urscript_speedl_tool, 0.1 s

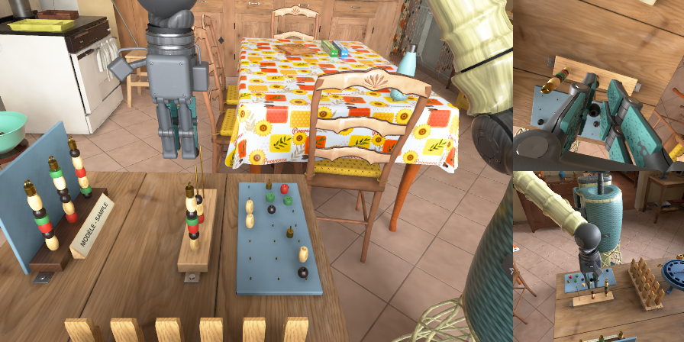R -115 252 464, -1 100 0, -3 0 100, 16. Camera 427, 2 54 84, 100 -4 0

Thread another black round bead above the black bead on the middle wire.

speedl(in_tool([-0.006, 0.000, 0.064, 0.00, 0.00, 0.00]), a=5)
rq_move(231)
